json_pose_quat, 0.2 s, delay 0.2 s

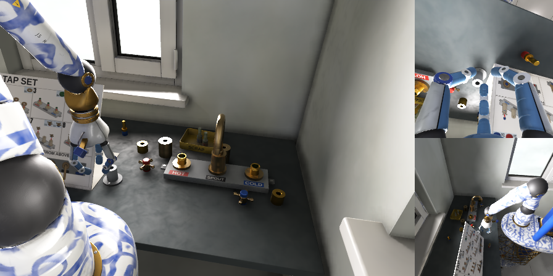R 355 179 102, 6 2 -100, -3 100 2, 32, tips 0 -24 147, 21 12 147, -21 12 147. Base. Camera -78 -299 564, 79 32 -52, 40 -91 6
{"arm": {"position": [0.355, 0.179, 0.102], "rotation": [0.029, -0.013, 0.999, 0.010], "gripper": 0.032, "thumb": [0.000, -0.024, 0.147], "index": [0.021, 0.012, 0.147], "middle": [-0.021, 0.012, 0.147]}, "base": [0.000, 0.000, 0.000]}

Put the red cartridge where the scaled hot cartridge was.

{"arm": {"position": [0.296, 0.248, 0.096], "rotation": [0.008, -0.165, 0.986, 0.005], "gripper": 0.033, "thumb": [0.000, -0.025, 0.147], "middle": [-0.021, 0.013, 0.147]}}
